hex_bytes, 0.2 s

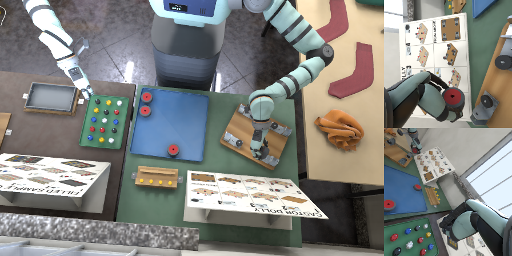R -304 853 410, 7 99 -15, 46 -17 -87, 0, tips 8 36 102, 19 38 104, 3 42 106. L 323 948 235, 55 78 -31, 49 0 87, 29, tips 12 -10 104, 13 -67 105, 5 -37 53. Base. Camera 1065, 6 94 32, 100 -6 0

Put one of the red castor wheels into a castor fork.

800800800800800800FFF8008008008008008008008008006F58859797EA6847F5D3A800800800800800800800800800800800800
